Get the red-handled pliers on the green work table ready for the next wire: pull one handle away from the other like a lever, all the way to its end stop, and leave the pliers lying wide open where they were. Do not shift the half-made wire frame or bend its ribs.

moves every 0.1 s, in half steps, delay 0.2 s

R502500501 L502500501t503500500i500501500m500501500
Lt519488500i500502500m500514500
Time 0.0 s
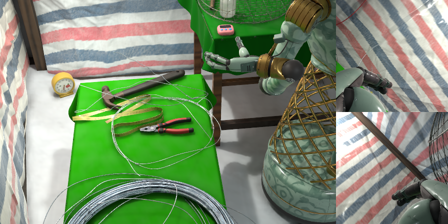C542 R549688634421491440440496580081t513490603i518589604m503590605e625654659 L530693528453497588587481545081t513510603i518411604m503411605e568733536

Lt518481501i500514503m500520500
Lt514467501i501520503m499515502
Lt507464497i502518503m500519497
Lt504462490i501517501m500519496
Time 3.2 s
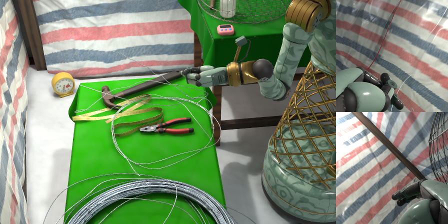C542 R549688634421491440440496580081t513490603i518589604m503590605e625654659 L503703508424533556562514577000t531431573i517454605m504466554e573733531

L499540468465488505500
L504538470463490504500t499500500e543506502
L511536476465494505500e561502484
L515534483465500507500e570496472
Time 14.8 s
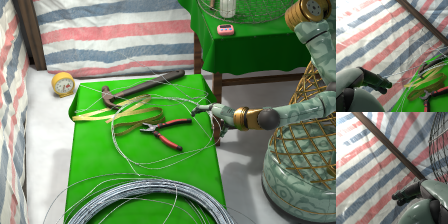C542 R549688634421491440440496580081t513490603i518589604m503590605e625654659 L520742505455586525574552458081t513510603i518411604m503411605e606713500

hold
hold
hold
hold
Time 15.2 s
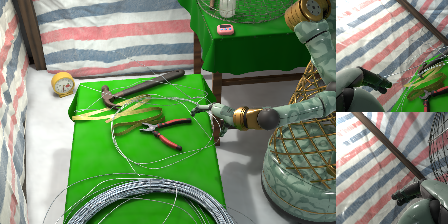C542 R549688634421491440440496580081t513490603i518589604m503590605e625654659 L520742505455586525574552458081t513510603i518411604m503411605e606713500

done
